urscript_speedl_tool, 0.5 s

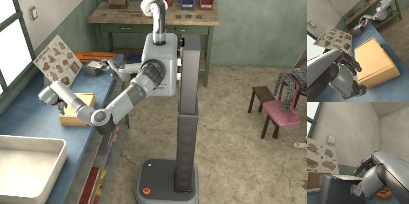R -411 1068 1846, -84 41 36, -11 -77 62, 12, tips 17 26 123, 25 66 125, 6 44 75, -13 40 66. L -525 982 1222, -1 100 9, 11 10 -99, 35, tips 17 -21 124, 26 -72 125, 6 -72 125, -15 -73 121. Base. Camera 1981, -1 61 79, 100 2 0

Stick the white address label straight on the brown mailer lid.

speedl(in_tool([0.000, 0.000, 0.000, 0.00, 0.00, 0.00]), a=5) # right
rq_move(251) # right
set_thumb([0.000, 0.008, 0.002]) # right
set_index([-0.001, -0.014, 0.000]) # right
set_middle([0.000, 0.000, 0.000]) # right
set_ring([0.000, 0.000, 0.000]) # right
speedl(in_tool([0.000, 0.000, 0.000, 0.00, 0.00, 0.00]), a=5) # left
rq_move(164) # left
set_thumb([0.000, 0.000, 0.000]) # left
set_index([0.000, 0.000, 0.000]) # left
set_middle([0.000, 0.000, 0.000]) # left
set_ring([0.000, 0.000, 0.000]) # left
set_base([0.000, 0.000, 0.000])
